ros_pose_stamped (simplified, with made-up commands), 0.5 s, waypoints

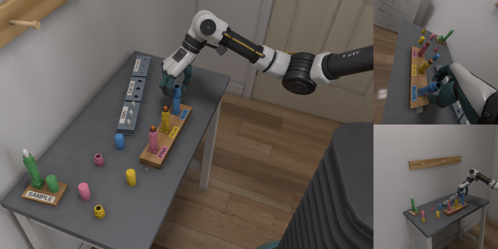R 556 -361 123, 0 -1 -100, 73 68 0, 36, tips 15 21 125, 24 72 125, 6 72 126, -10 40 66, -21 39 59. Base. Camera 474 494 833, 4 -71 -71, -99 -10 5
pose: {position: {x: 0.5563, y: -0.3609, z: 0.1225}, orientation: {x: 0.399, y: 0.917, z: -0.003, w: 0.002}}
gripper: {position: 0.0360}
thumb: {thumb_x: 0.0149, thumb_y: 0.0211, thumb_z: 0.1246}
index: {index_x: 0.0239, index_y: 0.0720, index_z: 0.1253}
middle: {middle_x: 0.0062, middle_y: 0.0722, middle_z: 0.1256}
ring: {ring_x: -0.0097, ring_y: 0.0404, ring_z: 0.0660}
little: {little_x: -0.0210, little_y: 0.0390, little_z: 0.0592}
base: {forward: 0.0000, left: 0.0000, turn_left: 0.000}

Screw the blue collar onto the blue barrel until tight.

pose: {position: {x: 0.5585, y: -0.3606, z: 0.1235}, orientation: {x: 0.036, y: 0.999, z: 0.000, w: 0.001}}
gripper: {position: 0.0363}
thumb: {thumb_x: 0.0147, thumb_y: 0.0212, thumb_z: 0.1245}
index: {index_x: 0.0239, index_y: 0.0719, index_z: 0.1253}
middle: {middle_x: 0.0062, middle_y: 0.0721, middle_z: 0.1256}
ring: {ring_x: -0.0097, ring_y: 0.0405, ring_z: 0.0659}
little: {little_x: -0.0212, little_y: 0.0394, little_z: 0.0588}
